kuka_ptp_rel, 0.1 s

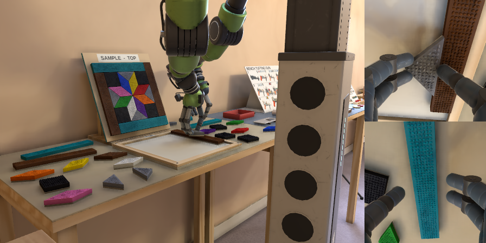R joints 35 30 46 -15 -113 -24, 456 -516 55, 0 1 -100, 98 -22 -1, 49, tips 0 -33 145, 12 33 147, -12 33 147. L joints -56 16 65 34 -56 121, 334 -239 46, 0 1 -100, -21 -98 -1, 28, tips 0 23 145, 12 -22 147, -12 -22 147. Torso joints 816. Base. Camera -226 751 303, 51 -84 -20, -85 -52 0

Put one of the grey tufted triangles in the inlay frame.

R: PTP_REL {A1 0.02, A2 0.05, A3 -0.11, A4 0.00, A5 0.05, A6 0.00}
R: GRIP(49.1)
L: PTP_REL {A1 -0.01, A2 0.04, A3 -0.07, A4 0.00, A5 0.02, A6 0.00}
L: GRIP(13.0)
